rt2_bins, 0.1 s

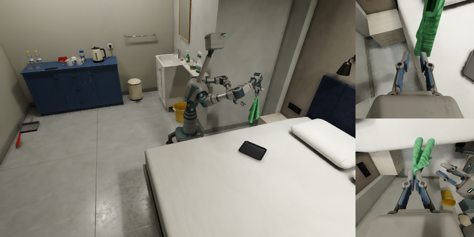R 641 -242 971, 23 1 -97, -97 -4 -23, 2. L 552 -201 837, 78 -16 -61, -21 -98 -1, 27. Base. Camera -490 -1933 1956, 15 81 -57, 98 -17 0

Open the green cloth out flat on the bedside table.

0 128 128 128 128 128 128 255 132 125 122 126 120 130 195 128 128 128
